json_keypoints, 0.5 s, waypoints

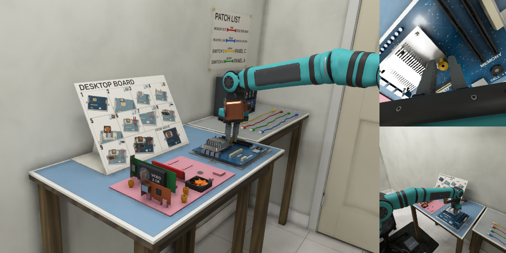R 854 -212 849, 0 0 -100, -47 -88 0, 21. Base. Camera 332 849 1225, 54 -79 -28, -82 -57 6
{"arm": {"points": [854.2, -212.1, 969.0, 863.8, -194.4, 849.0, 844.5, -230.3, 849.1]}, "base": [0.0, 0.0, 0.000]}

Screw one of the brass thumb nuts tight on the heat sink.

{"arm": {"points": [854.7, -212.5, 968.7, 863.5, -208.8, 848.7, 844.9, -216.2, 848.8]}, "base": [0.1, -0.1, 0.000]}
